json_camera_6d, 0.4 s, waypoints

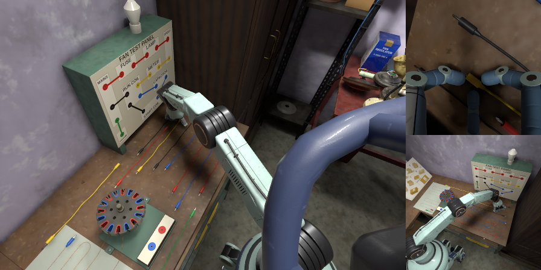R -113 -81 1149, 10 36 93, -42 86 -28, 27, tips 0 -22 133, 18 11 133, -19 11 133. Base. Camera 852, 5 -63 -77
{"arm": {"position": [-0.113, -0.081, 1.149], "rotation": [0.901, 0.362, -0.239, -0.422, 0.861, -0.283], "gripper": 0.027, "thumb": [0.000, -0.022, 0.133], "index": [0.018, 0.011, 0.133], "middle": [-0.019, 0.011, 0.133]}, "base": [0.000, 0.000, 0.000]}

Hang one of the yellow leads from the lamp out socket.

{"arm": {"position": [-0.113, -0.075, 1.156], "rotation": [0.899, 0.366, -0.241, -0.426, 0.860, -0.282], "gripper": 0.025, "thumb": [0.000, -0.020, 0.133], "index": [0.016, 0.009, 0.133], "middle": [-0.016, 0.009, 0.133]}, "base": [0.000, 0.000, 0.000]}
